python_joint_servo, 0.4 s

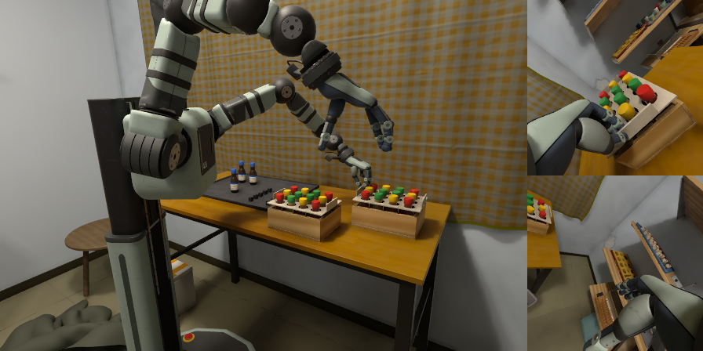R joints 166 -15 -45 110 -47 -25 0, 470 -306 379, 0 0 -100, 100 0 0, 81, tips 13 -10 103, 18 89 104, 3 90 105, -11 90 102. L joints 119 18 -19 78 -44 -4 -28, 619 290 116, 11 -16 -98, -89 42 -17, 0, tips 13 -33 104, 20 -44 105, 5 -45 104, -9 -36 47. Torso joints 676. Base. Camera 377 -825 472, -11 96 -27, 99 10 -4
right.servo_j([2.902, -0.260, -0.790, 1.928, -0.823, -0.435, 0.001])
right.gripper.move(0.081)
right.move_thumb(0.013, -0.010, 0.103)
right.move_index(0.018, 0.089, 0.104)
right.move_middle(0.003, 0.090, 0.105)
right.move_ring(-0.011, 0.090, 0.102)
left.servo_j([2.082, 0.306, -0.323, 1.368, -0.766, -0.062, -0.494])
left.gripper.move(0.000)
left.move_thumb(0.013, -0.033, 0.104)
left.move_index(0.020, -0.044, 0.105)
left.move_middle(0.005, -0.045, 0.104)
left.move_ring(-0.009, -0.036, 0.047)
torso.move(0.676)
base.move(0.000, 0.000, 0.000)

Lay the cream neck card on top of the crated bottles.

left.servo_j([2.069, 0.318, -0.321, 1.366, -0.788, -0.040, -0.528])
left.move_thumb(0.013, -0.032, 0.104)
left.move_index(0.020, -0.045, 0.105)
left.move_middle(0.005, -0.046, 0.104)
left.move_ring(-0.008, -0.035, 0.047)
